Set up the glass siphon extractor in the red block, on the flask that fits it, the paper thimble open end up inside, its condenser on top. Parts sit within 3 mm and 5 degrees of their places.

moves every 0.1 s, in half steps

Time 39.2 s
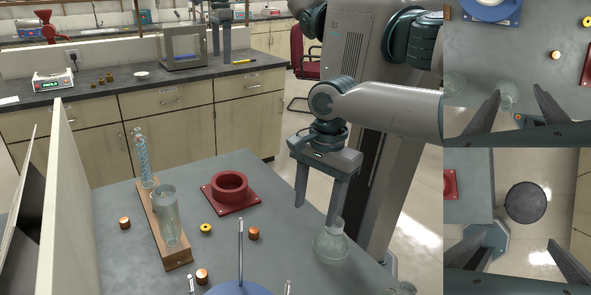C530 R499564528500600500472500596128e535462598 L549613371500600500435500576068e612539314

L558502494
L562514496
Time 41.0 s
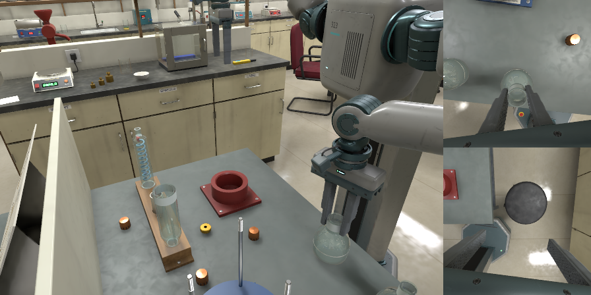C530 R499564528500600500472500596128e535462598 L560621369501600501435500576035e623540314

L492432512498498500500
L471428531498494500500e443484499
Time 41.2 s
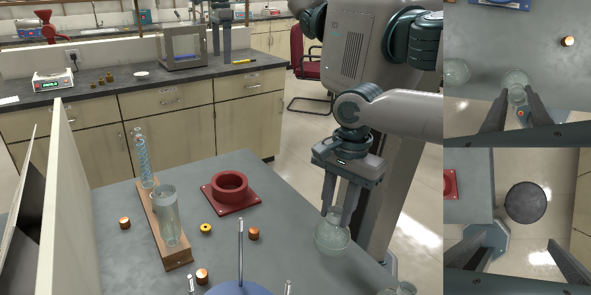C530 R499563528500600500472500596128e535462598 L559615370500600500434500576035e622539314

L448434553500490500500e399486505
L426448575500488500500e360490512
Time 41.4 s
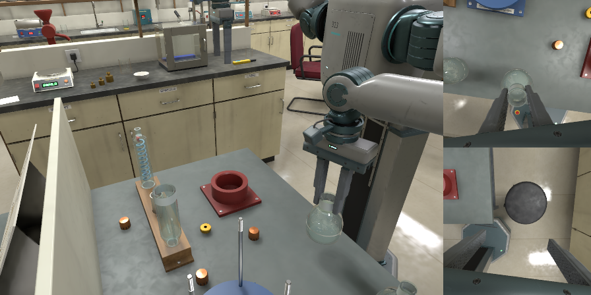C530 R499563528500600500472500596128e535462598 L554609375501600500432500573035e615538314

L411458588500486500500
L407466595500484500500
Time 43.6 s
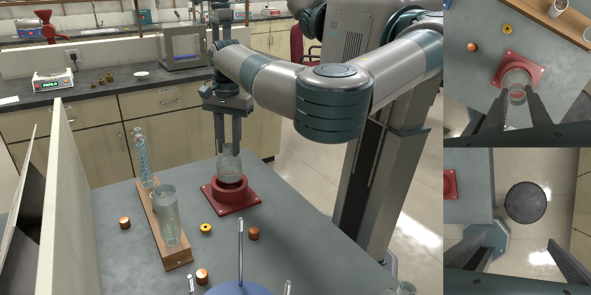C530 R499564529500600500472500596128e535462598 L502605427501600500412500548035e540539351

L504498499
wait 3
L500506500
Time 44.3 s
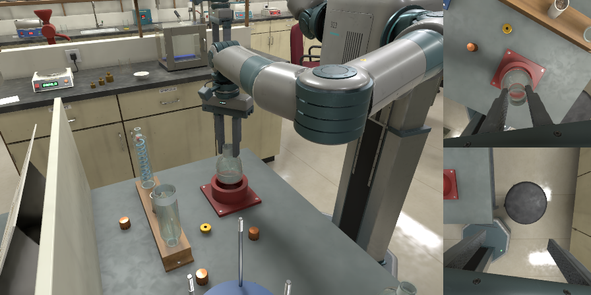C530 R499564529500600500472500596128e535462598 L502607427501600500412500548035e540540351

L502536502
L502542502
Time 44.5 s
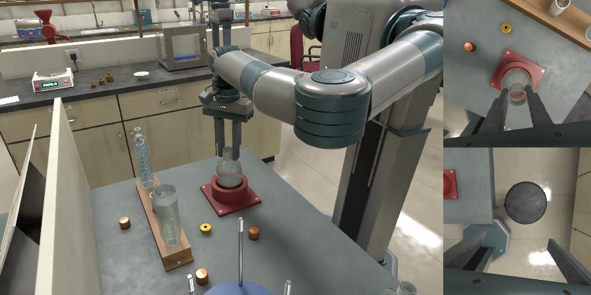C530 R499564529500600500472500596128e535462598 L502610427500600501412500548035e540542351

L502544500
L502542500
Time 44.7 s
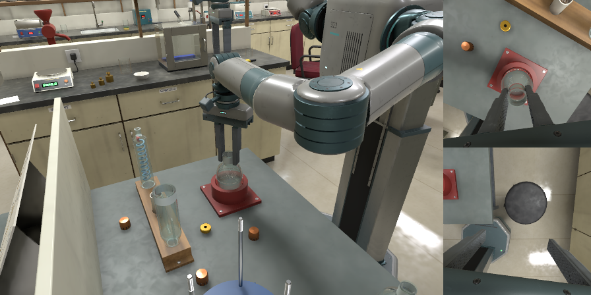C530 R499564529500600500472500596128e535462598 L502614427500600501412500548035e541545351

L502540500
L502530500
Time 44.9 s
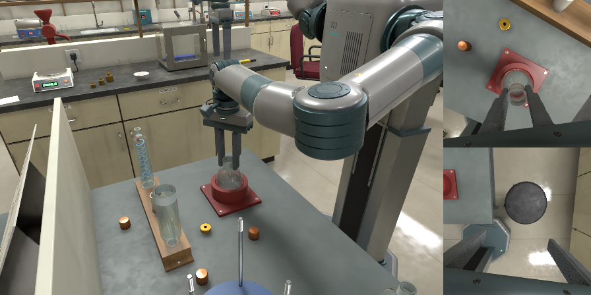C530 R499564529500600500472500596128e535462598 L502618427500600501412500548035e541547351

L504520499
hold
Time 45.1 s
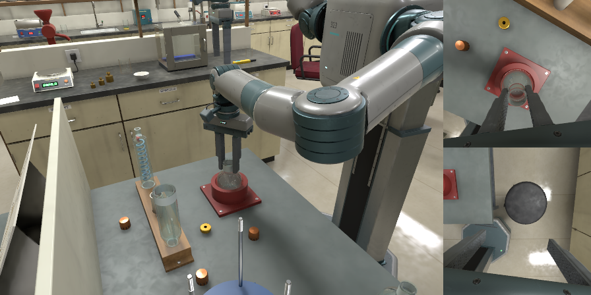C530 R499564529500600500472500596128e535462598 L502620427500600501412500548035e541548352

hold
L502500500498500500523
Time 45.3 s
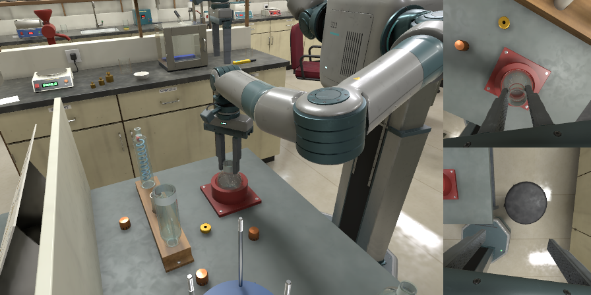C530 R499564529500600500472500596128e535462598 L502620427500600501412500548035e541549351

hold
hold
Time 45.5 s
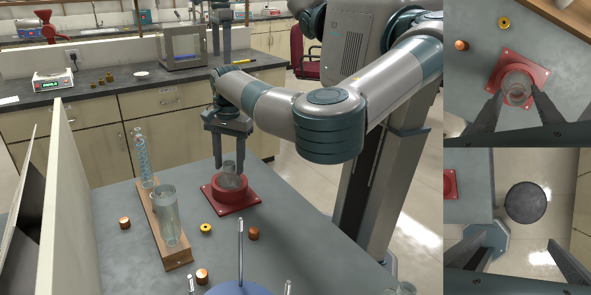C530 R499564529500600500472500596128e535462598 L502621427500600500412500548058e541549352

L502498498
L502496498
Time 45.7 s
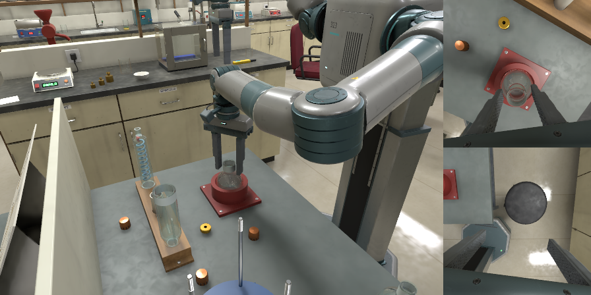C530 R499564529500600500472500596128e535462598 L502621427500600500412500548058e541549352

L502486498
L502470500
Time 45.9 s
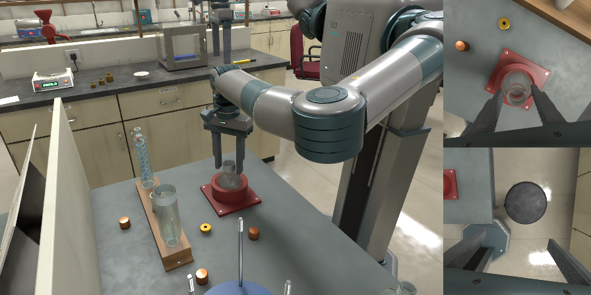C530 R499564529500600500472500596128e535462598 L502620427500600500412500548058e541548352

L502444498500498500500
L496422490500496500500
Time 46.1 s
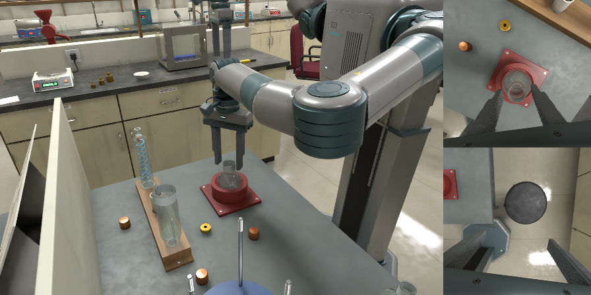C530 R499564529500600500472500596128e535462598 L502615427500600500412500548058e541546352

L482412468500492500500
L464412443500486500500
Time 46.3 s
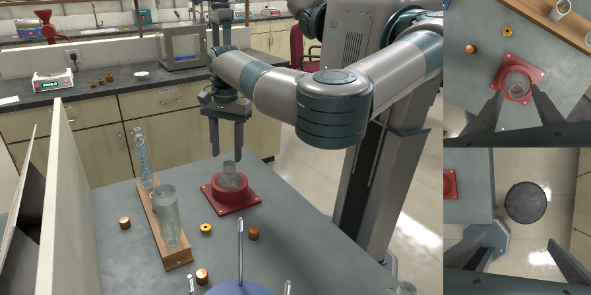C530 R499564529500600500472500596128e535462598 L500607424500600500411500545058e541541350

L450420419500482500500
L439428405500478500520
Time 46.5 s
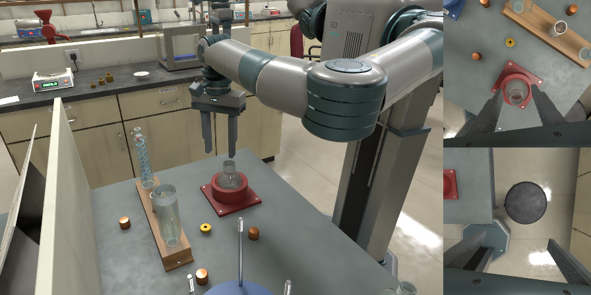C530 R499564529500600500472500596128e535462598 L495600417500600500408500540060e543537348

L434438398500476500500e524462474
L431446394500474500500e517464483
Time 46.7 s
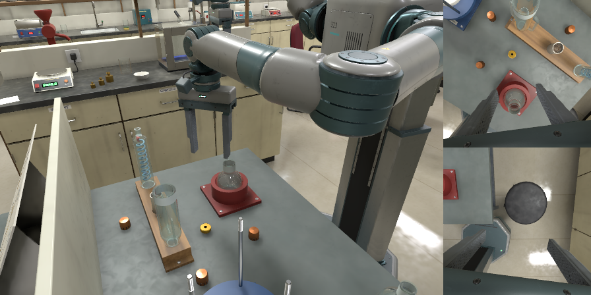C530 R499564529500600500472500596128e535462598 L489594408500600500406500533078e545534345

L431454394500472500500
L431460390498474502500
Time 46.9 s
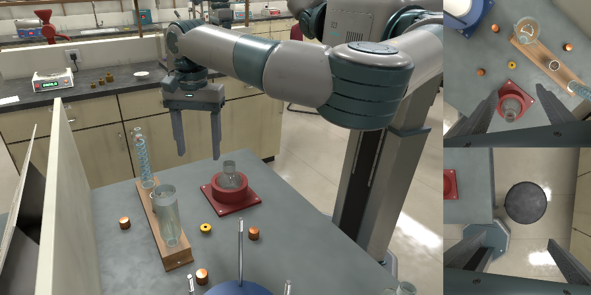C530 R499564529500600500472500596128e535462598 L482590399501600501403501525078e547531344

L429472390498474502500
L429484390498478502500
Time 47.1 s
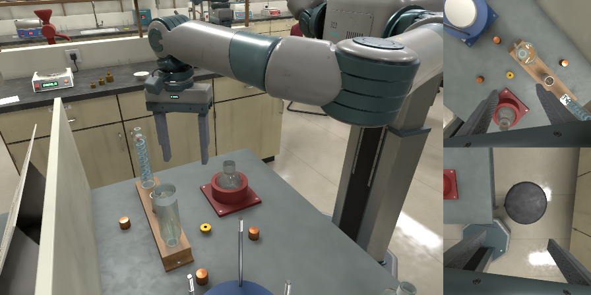C530 R499564529500600500472500596128e535462598 L476588389500600501402500517078e547529343

L437500403498480500500
L448514420498486500500
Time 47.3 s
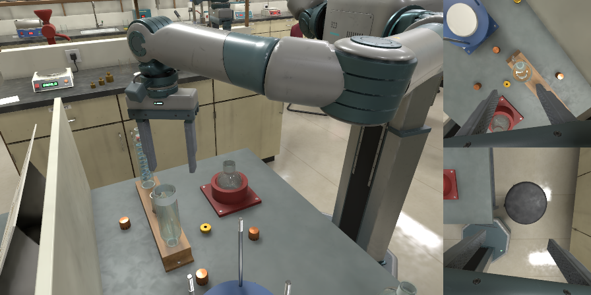C530 R499564529500600500472500596128e535462598 L470588380501600501401501511078e547529344

L467522447496490503500
L480522467496494503500
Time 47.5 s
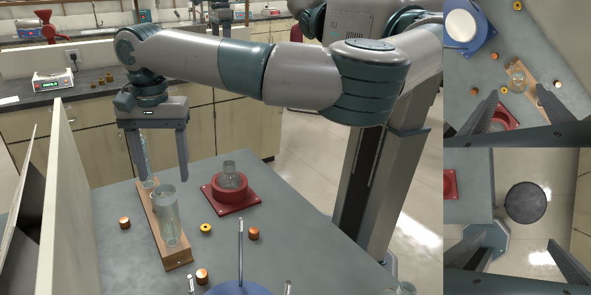C530 R499564529500600500472500596128e535462598 L467590376501600500400501509078e546530345

hold
L499504494
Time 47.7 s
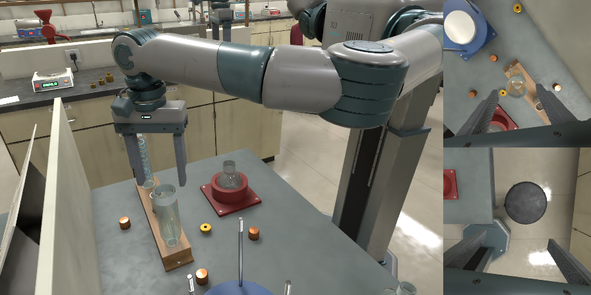C530 R499564529500600500472500596128e535462598 L466591374500600500400500508078e546530345

hold
L502500500
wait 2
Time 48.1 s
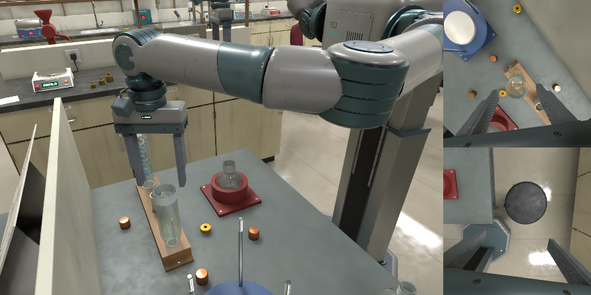C530 R499564529500600500472500596128e535462598 L466592374500600499400500508078e546530345

hold
L502508502
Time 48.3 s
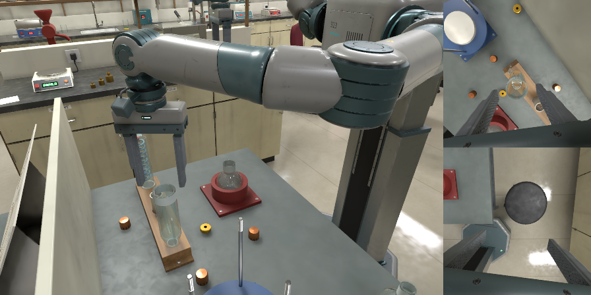C530 R499564529500600500472500596128e535462598 L466592374500600499400500508078e546530345

L502520502502500500500
L504538501
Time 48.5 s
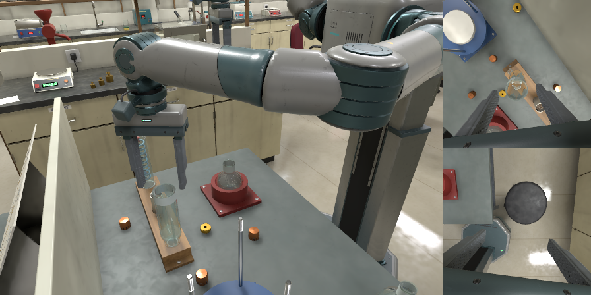C530 R499564529500600500472500596128e535462598 L466594374500600500400500508078e546531345

L504548501
L504544501
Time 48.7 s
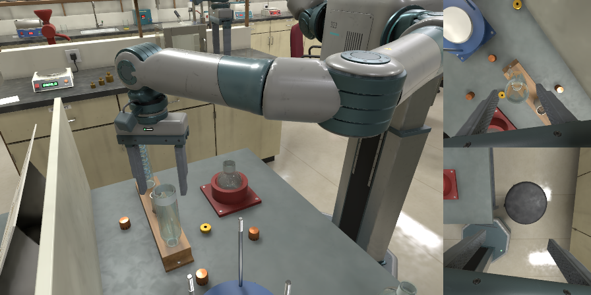C530 R499564529500600500472500596128e535462598 L466599374500600500400500508078e546534345

L502532502
L502516502
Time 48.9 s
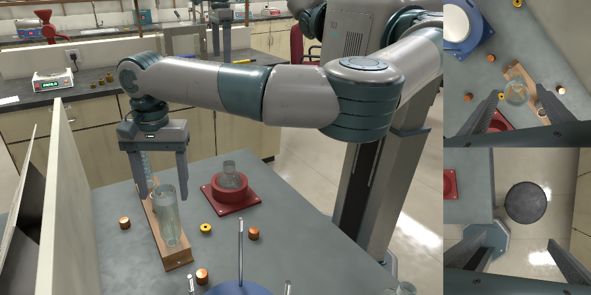C530 R499564529500600500472500596128e535462598 L466601375500600500400500508078e546535345

L502506500
hold
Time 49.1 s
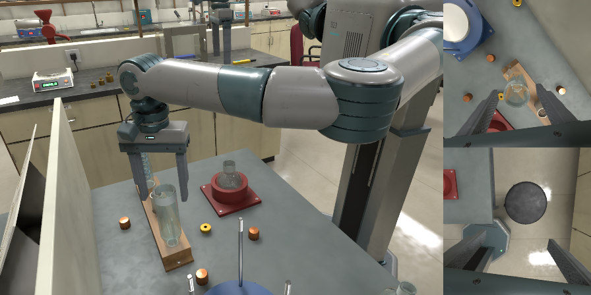C530 R499564529500600500472500596128e535462598 L466602375500600500400500508078e546536345

L504498499500500500460
L504498499500500500460
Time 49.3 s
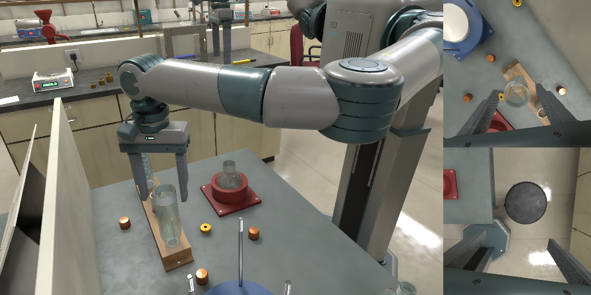C530 R499564529500600500472500596128e535462598 L466602375500600500400500508061e546536345

L502498500500500500460
L502498500
L502496500
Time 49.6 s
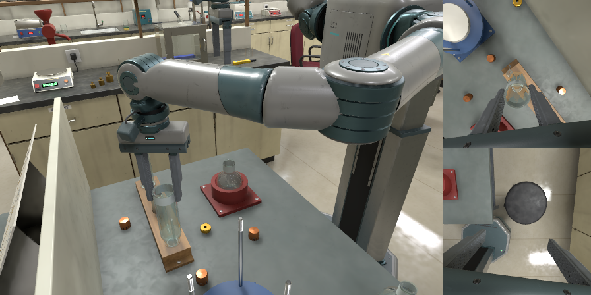C530 R499564529500600500472500596128e535462598 L466602375500600500400500508049e546536345

L502488500
L502474500
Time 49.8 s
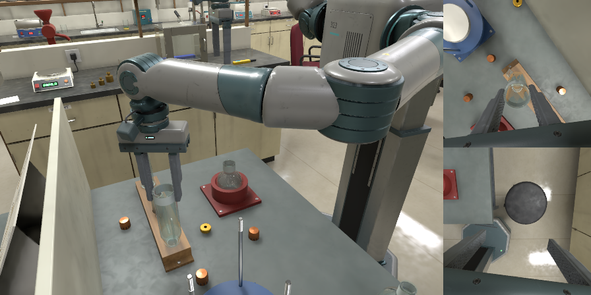C530 R499564529500600500472500596128e535462598 L466601374501600500400501508049e546536345

L502452500
L505432503
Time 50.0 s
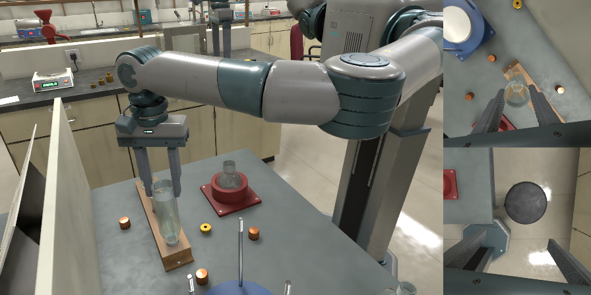C530 R499564529500600500472500596128e535462598 L466597374500600500400500508049e546534345

L513414518
L524406534
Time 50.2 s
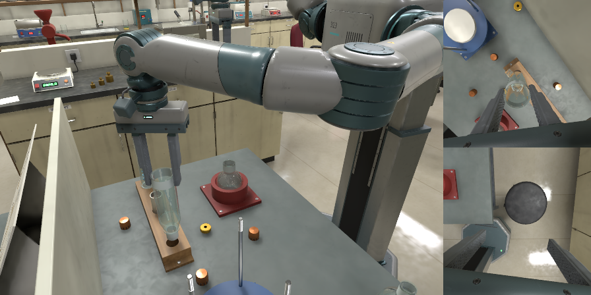C530 R499564529500600500472500596128e535462598 L467590376500600500400500508049e546531344

L538408554
L551416573
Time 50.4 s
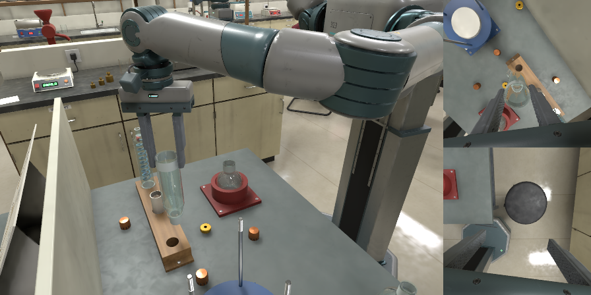C530 R499564529500600500472500596128e535462598 L470582381500600500400500508049e546527344

L561426585
L564434593502500500500e501466504
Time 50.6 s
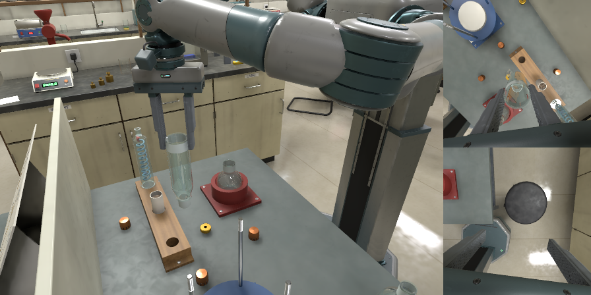C530 R499564529500600500472500596128e535462598 L476575389500600500400500508049e547524344

L565444596e495468509
L567450598e489468516
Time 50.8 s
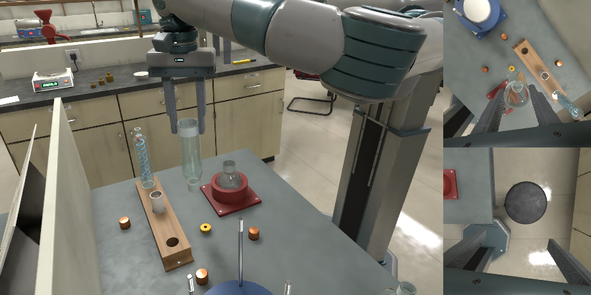C530 R499564529500600500472500596128e535462598 L481571397500600500400500508049e547520344

L570458600
L570466602
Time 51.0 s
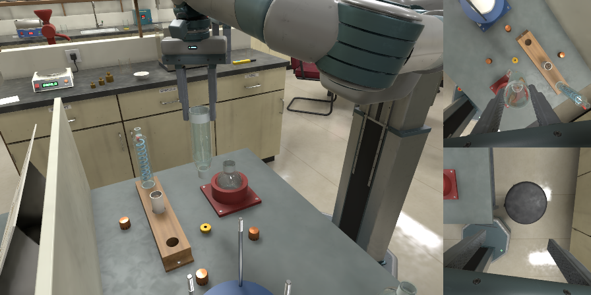C530 R499564529500600500472500596128e535462598 L487567406500600500400500508049e546518346

L570478604
L570490600
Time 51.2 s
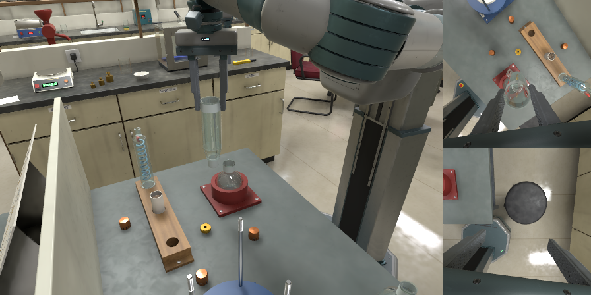C530 R499564529500600500472500596128e535462598 L493565415500600500400500508049e544516348

L561504587
L549516571
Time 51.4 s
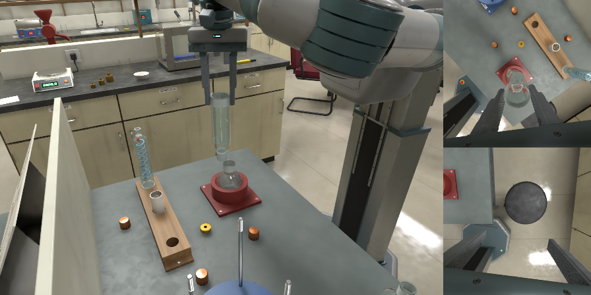C530 R499564529500600500472500596128e535462598 L499566422500600500400500508049e542515350

L532520547
L521520529
